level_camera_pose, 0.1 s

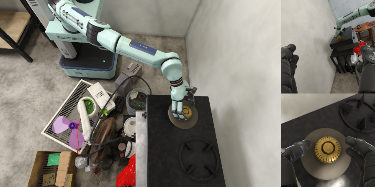R 280 714 229, 46 75 -49, -63 -11 -77, 85, tips 0 -53 177, 15 51 178, -15 58 178. L 78 470 1047, 34 7 -94, -88 38 -29, 152, tips 0 92 177, 15 -91 178, -15 -91 178. Camera 1481, 4 91 41, 100 -5 0
R570678307546575451437489423085t500500500i500500500m500500500 L519618512534507406412538471152t500500500i500500500m500500500

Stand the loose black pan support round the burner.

R569670308546573450437488423085i500501500m500498500
